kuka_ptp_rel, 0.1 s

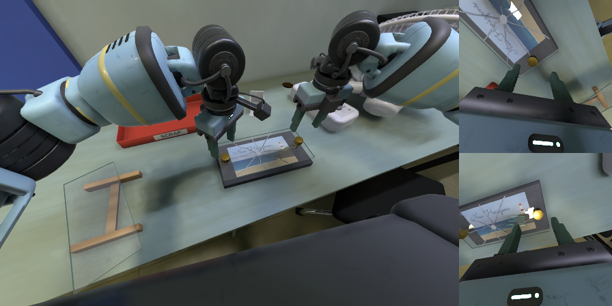R joints 116 57 -70 110 -90 104 51, 493 -298 875, 0 0 -100, 2 -100 0, 61. L joints 123 4 -79 90 -91 100 -51, 471 -52 874, -1 -1 -100, -69 73 0, 60. Torso joints 295. Base. Camera 220 -15 1186, 58 -12 -81, -21 -98 0

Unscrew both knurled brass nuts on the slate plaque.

R: PTP_REL {A1 -0.02, A2 0.00, A3 -0.01, A4 -0.01, A5 -0.01, A6 0.00, A7 0.25}
L: PTP_REL {A1 -0.04, A2 -0.05, A3 -0.04, A4 -0.14, A5 -0.06, A6 -0.02, A7 -0.37}
